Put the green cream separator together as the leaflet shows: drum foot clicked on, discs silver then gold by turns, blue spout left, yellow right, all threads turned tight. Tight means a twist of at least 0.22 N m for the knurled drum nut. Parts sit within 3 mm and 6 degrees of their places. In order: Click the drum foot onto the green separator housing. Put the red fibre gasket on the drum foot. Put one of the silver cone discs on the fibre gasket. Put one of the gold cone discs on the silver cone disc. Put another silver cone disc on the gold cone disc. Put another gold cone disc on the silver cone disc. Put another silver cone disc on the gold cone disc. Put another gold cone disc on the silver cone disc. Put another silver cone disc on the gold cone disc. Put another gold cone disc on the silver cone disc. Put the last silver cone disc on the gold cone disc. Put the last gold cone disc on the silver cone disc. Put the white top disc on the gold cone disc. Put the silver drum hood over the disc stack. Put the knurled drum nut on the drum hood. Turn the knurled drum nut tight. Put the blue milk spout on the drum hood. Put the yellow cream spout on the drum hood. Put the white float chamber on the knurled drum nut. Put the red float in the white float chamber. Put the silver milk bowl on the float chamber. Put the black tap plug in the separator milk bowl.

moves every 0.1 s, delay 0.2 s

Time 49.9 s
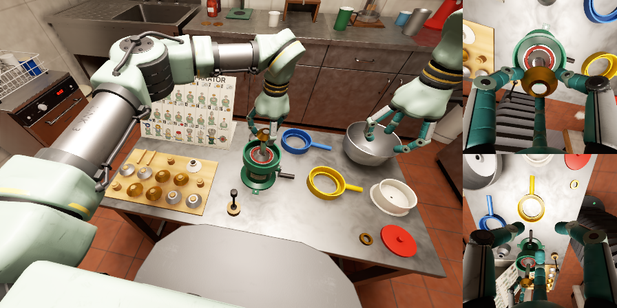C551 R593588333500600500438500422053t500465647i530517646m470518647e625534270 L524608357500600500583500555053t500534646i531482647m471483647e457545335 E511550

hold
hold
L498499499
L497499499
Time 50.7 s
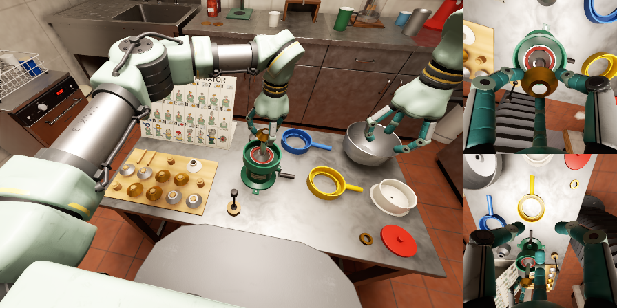C551 R593588333500600500438500422053t500465647i530517646m470518647e625534270 L524608357500600500583500555052t500534646i530482646m470483647e457545335 E511550

L498511498i494504499
L498522498
L499529499
L499535499
L499535499
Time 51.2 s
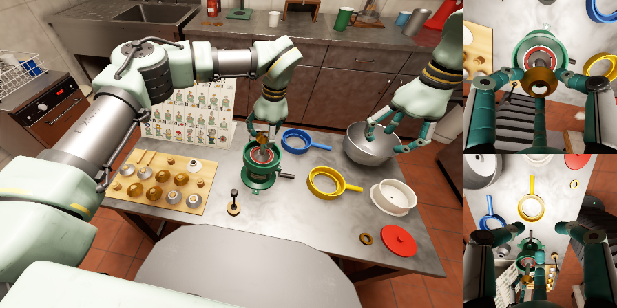C551 R593588333500600500438500422053t500465647i530517646m470518647e625534270 L524615357500600500583500555053t500534646i531482646m471483647e457550335 E511550

L499529498
L499521499
L499514499
L498509499
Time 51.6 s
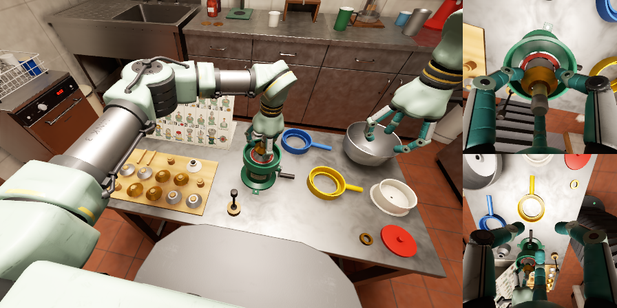C551 R593588333500600500438500422053t500465647i530517646m470518647e625534270 L524625357500600500583500555053t500534646i531482646m471483647e457557335 E511550

L499504498
L499501499
hold
hold
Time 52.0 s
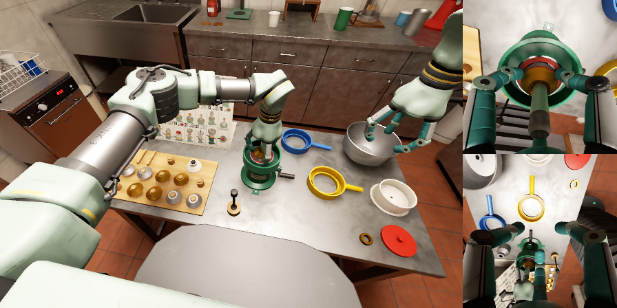C551 R593588333500600500438500422053t500465647i530517646m470518647e625534270 L524629357500600500583500556053t500534646i531482646m471483647e458559335 E511550

hold
Rt500504500i497498500m504497500 L498498499500501500500t500496499i494503498m505503498
Rt500505500i496498500m505497500 L498498499500502500500t500499500i498501500m502501500
Rt500505500i496498500m505497500 L498498499500503500500t500501500i501500500m499500500
Rt500505500i496498500m504498500 L499496499500504499500t500502500i502499500m498499500
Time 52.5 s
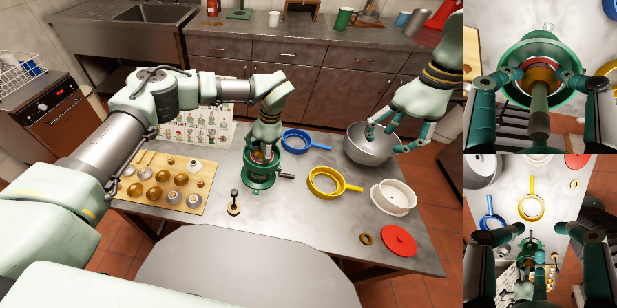C551 R593588333500600500438500422047t500468647i528516646m473516647e625534270 L524629357500600500584500555053t500535646i531482646m470483647e457559335 E511550

Rt500504499i496498499m505497498 L499488499t500503500i503498500m497498500
Rt500510496i487493495m513492494 L499477498t500504500i504498500m496498500
Rt500502499i498499499m503498499 L496460497500501500500t500504500i503498500m496497500
Rt500505499i494497498m506497498 L493448496t500503500e494470500
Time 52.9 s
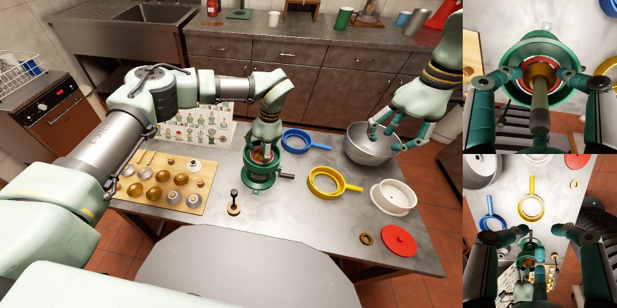C551 R593588333500600500438500422032t500475645i521512645m480511645e625534270 L524626357500600500586500552060t500538647i534481646m467481647e457557335 E511550

Rt500495502i505503503m493504503 L485443492500503500500t500502500e485466500
Rt500496502 L476449487500506500500e476470500
L464465481500509500500m499500500
L454486476500511501500
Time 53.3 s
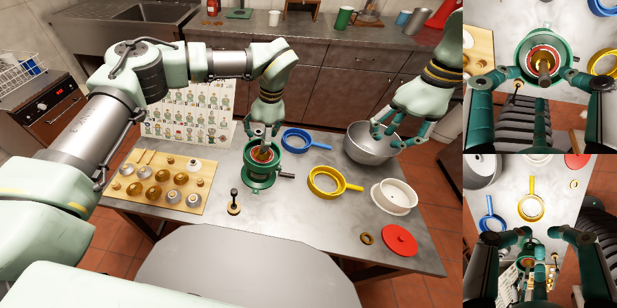C551 R593587333500600500438500422033t500475646i521513646m479512646e625534270 L520607355501600501588499548066t500541647i535480646m465479647e451544336 E511550

L447509473499513501500
Ri501500500 L446524472499514500500
L447535472499513500500
L450541473499512500500
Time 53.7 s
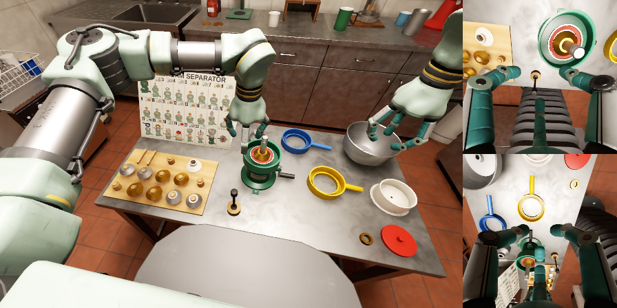C551 R593588333500600500438500422037t500473647i523513647m477513646e626534270 L502607347500600501594500534066t500541647i535480646m464479647e433544335 E511550

L452544474500512500500
L454546476500512500500
L455548476500511500500
L456549477499511500500
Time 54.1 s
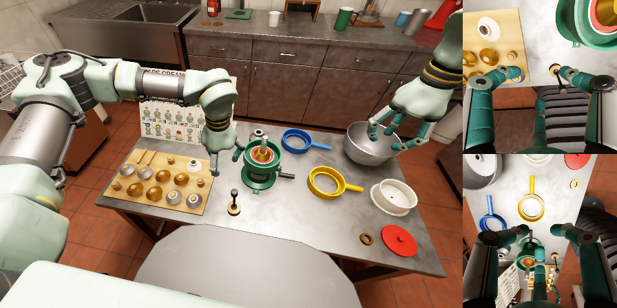C551 R593588333500600500438500422038t500473647i523513647m477513646e626534270 L485623338501600501598499520066t500541647i535480646m464479647e415553332 E511550

L458547477499511500500
L462543479500510500500
L469534483500508500500
L478525488500505500500
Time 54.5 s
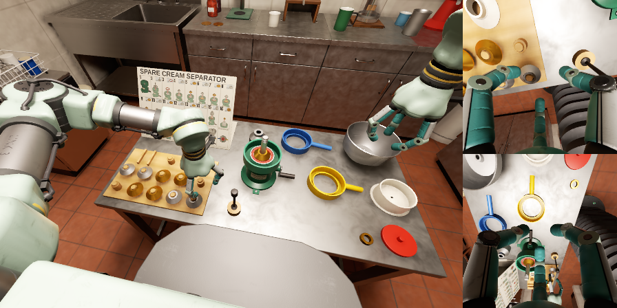C551 R593588333500600500438500422038t500473647i523513647m477513646e626534270 L470640330500600500600500506066t500541647i535480646m464479647e402562326 E511550

L488513493500503500500
L495505496
hold
hold
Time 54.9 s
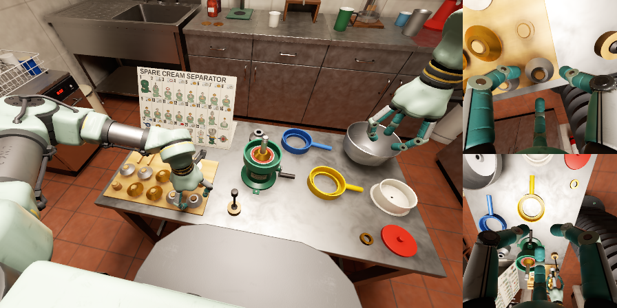C551 R593588333500600500438500422038t500473647i523513647m477513646e626534270 L464647327501600500600499501066t500541647i535480646m464479647e398566323 E511550

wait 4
R499499498
hold
hold
R499498499
hold
L500500499
L500506500
L500513500
